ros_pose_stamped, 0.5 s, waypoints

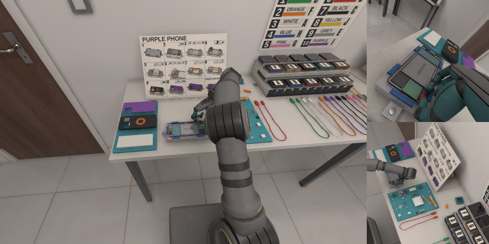R 484 31 31, -22 -2 -98, 4 100 -3, 9, tips 15 23 90, 15 54 92, 6 36 62. Base. Head -5 48. Camera 18 152 556, 67 -6 -74, -9 -100 0
pose: {position: {x: 0.4840, y: 0.0310, z: 0.0307}, orientation: {x: -0.023, y: -0.994, z: 0.013, w: 0.109}}
gripper: {position: 0.0093}
thumb: {thumb_x: 0.0146, thumb_y: 0.0234, thumb_z: 0.0904}
index: {index_x: 0.0149, index_y: 0.0543, index_z: 0.0917}
middle: {middle_x: 0.0055, middle_y: 0.0362, middle_z: 0.0620}
base: {forward: 0.0000, left: 0.0000, turn_left: 0.000}
head: {pan: -0.086, tilt: 0.838}

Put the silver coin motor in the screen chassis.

pose: {position: {x: 0.4912, y: 0.0301, z: 0.0407}, orientation: {x: -0.023, y: -0.994, z: 0.012, w: 0.108}}
gripper: {position: 0.0088}
thumb: {thumb_x: 0.0145, thumb_y: 0.0241, thumb_z: 0.0903}
index: {index_x: 0.0149, index_y: 0.0546, index_z: 0.0917}
middle: {middle_x: 0.0055, middle_y: 0.0362, middle_z: 0.0621}
base: {forward: 0.0000, left: 0.0001, turn_left: 0.000}
head: {pan: -0.088, tilt: 0.837}
